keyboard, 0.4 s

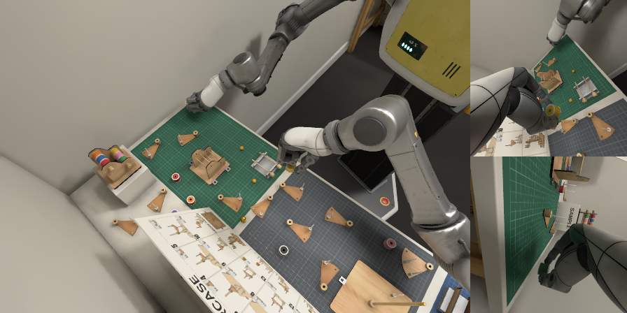R -185 696 620, -80 52 31, -37 0 -93, 9, tips 15 32 134, 17 67 136, 7 47 74, -11 45 66. L 116 561 293, -13 97 -20, 83 0 -55, 8, tips 16 -34 134, 17 -69 136, 7 -47 75, -11 -45 66. Base. Camera 737, -3 87 50, 100 4 0

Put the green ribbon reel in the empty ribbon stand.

R> x9 L> a56 f1 w76 e3 x8
